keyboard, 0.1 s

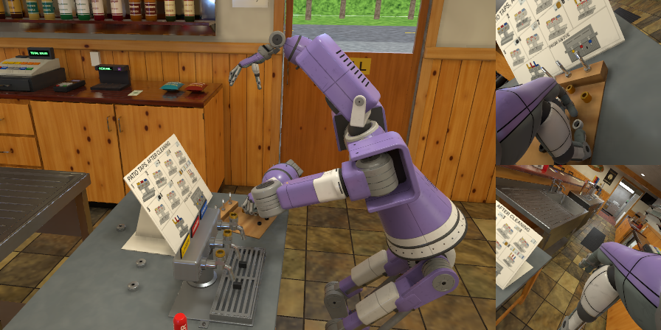R -8 364 1683, -13 99 -5, -99 -12 1, 96, tips 15 -12 123, 21 106 124, 4 106 125, -13 107 122. L 31 787 1338, -12 99 -2, 98 12 17, 13, tips 17 -27 106, 17 -67 108, 6 -43 74, -10 -41 66. Base. Camera 789, 0 40 92, 100 0 0

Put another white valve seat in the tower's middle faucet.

L> x1 thumb 0 -3 0 index 0 2 0
